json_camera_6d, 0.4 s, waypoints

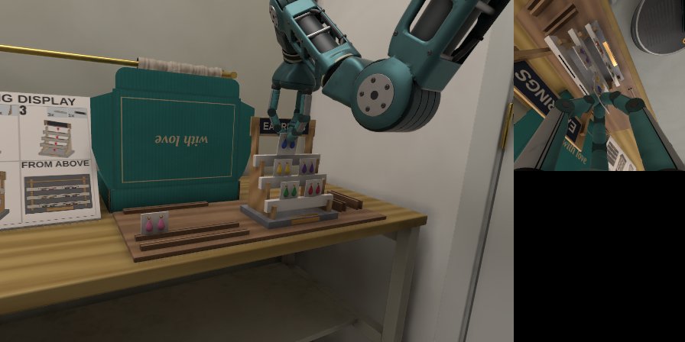R 68 -81 713, -12 95 30, -49 21 -85, 1, tips 0 -8 153, 9 5 153, -8 4 153. Base. Camera 254, 6 -98 -19
{"arm": {"position": [0.068, -0.081, 0.713], "rotation": [0.864, 0.246, -0.438, -0.489, 0.207, -0.847], "gripper": 0.001, "thumb": [0.000, -0.008, 0.153], "index": [0.009, 0.005, 0.153], "middle": [-0.008, 0.004, 0.153]}, "base": [0.000, 0.000, 0.000]}

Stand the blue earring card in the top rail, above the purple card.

{"arm": {"position": [0.106, -0.094, 0.773], "rotation": [0.868, 0.256, -0.424, -0.481, 0.228, -0.846], "gripper": 0.000, "thumb": [0.000, -0.003, 0.150], "index": [0.002, 0.002, 0.149], "middle": [-0.004, 0.002, 0.150]}, "base": [0.000, 0.000, 0.000]}
